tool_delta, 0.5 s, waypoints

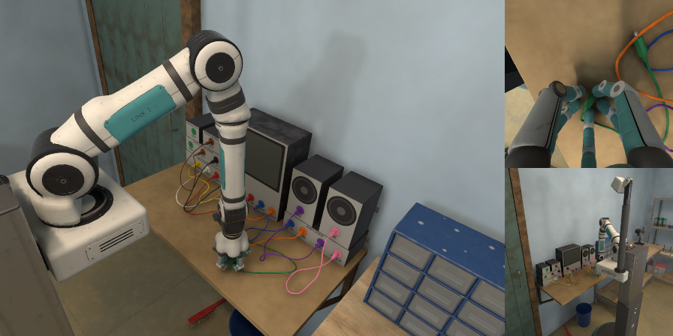R -12 835 719, 1 99 15, 94 5 -35, 28, tips 0 -23 147, 22 -7 146, 13 17 147, -13 17 147, -21 -7 147. Base. Camera 853, 4 55 83, 100 -7 0

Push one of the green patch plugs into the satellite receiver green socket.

R498500503500499500485t500508500i501500501m494493499r505494500l508503500 B500500500
